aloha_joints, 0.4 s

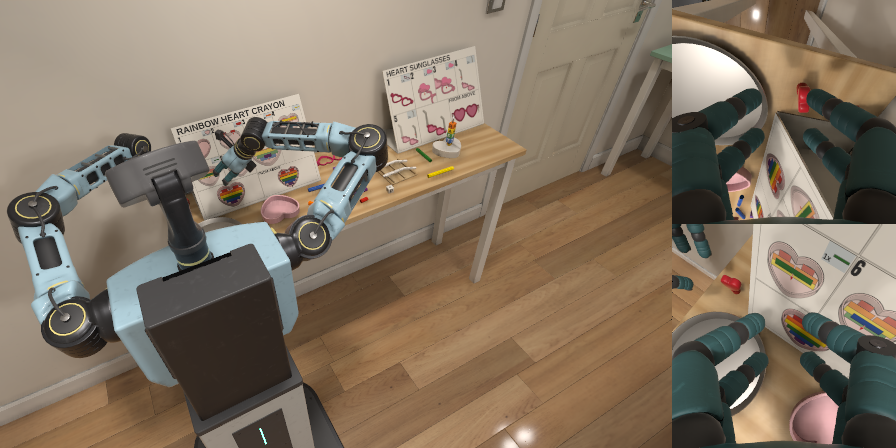R joints 132 62 -122 117 97 -49 109, 527 -172 166, 52 37 -77, 58 -82 0, 28, tips 19 -22 131, 19 22 131, -19 22 131, -19 -22 131. L joints 109 12 -105 68 -64 78 65, 547 6 107, 2 -16 -99, 97 23 -1, 33, tips 19 25 131, 19 -25 131, -19 -25 131, -19 25 131. Torso joints 544. Base. Camera -567 -1 923, 66 -32 -68, -47 -88 -4
[1.898, 0.214, -1.841, 1.182, -1.119, 1.370, 1.135, 0.30, 0.019, 0.025, 0.131, 0.019, -0.025, 0.131, -0.019, -0.025, 0.131, -0.019, 0.025, 0.131, 2.305, 1.085, -2.123, 2.050, 1.696, -0.858, 1.900, 0.25, 0.019, -0.022, 0.131, 0.019, 0.022, 0.131, -0.019, 0.022, 0.131, -0.019, -0.022, 0.131, 0.544, 0.000, 0.000, 0.000]

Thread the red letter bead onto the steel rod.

[1.778, 0.061, -1.859, 0.930, -1.151, 1.325, 1.023, 0.29, 0.019, 0.024, 0.131, 0.019, -0.025, 0.131, -0.019, -0.025, 0.131, -0.019, 0.025, 0.131, 2.306, 1.086, -2.123, 2.052, 1.697, -0.858, 1.901, 0.25, 0.019, -0.022, 0.131, 0.019, 0.022, 0.131, -0.019, 0.021, 0.131, -0.019, -0.022, 0.131, 0.544, 0.000, 0.000, 0.000]
